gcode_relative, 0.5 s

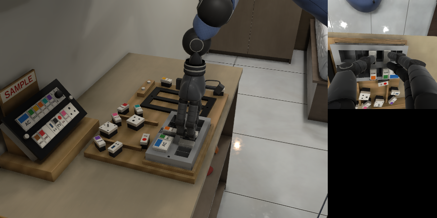R 664 64 108, 2 13 -99, 18 97 13, 31, tips 0 -31 179, 15 23 178, -15 23 178. Base. Camera 587 877 697, 16 -83 -54, -98 -18 -1

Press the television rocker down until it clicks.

G91 G1 X-0.9 Y-2.3 Z-22.6 A0.0 B0.0 C0.0 S30.6
M100 (thumb) 0.0 4.8 -1.5
M100 (base) 0.0 -0.1 0.0
